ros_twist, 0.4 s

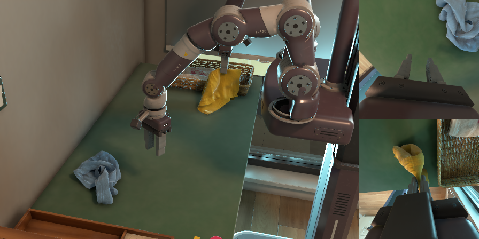R 328 -381 941, 1 9 -100, 1 -100 -9, 11. L 451 222 932, 0 0 -100, 85 -53 0, 39. Base. Camera 127 1312 1744, 19 -83 -53, -97 -24 2

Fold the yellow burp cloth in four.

right_twist: {linear: {x: -0.010, y: -0.027, z: 0.000}, angular: {x: 0.00, y: 0.00, z: -0.01}}
right_gripper: {position: 0.006}
left_twist: {linear: {x: 0.000, y: -0.001, z: 0.000}, angular: {x: 0.00, y: 0.00, z: 0.00}}
left_gripper: {position: 0.039}
cmd_vel: {linear: {x: 0.000, y: 0.000}, angular: {z: 0.000}}
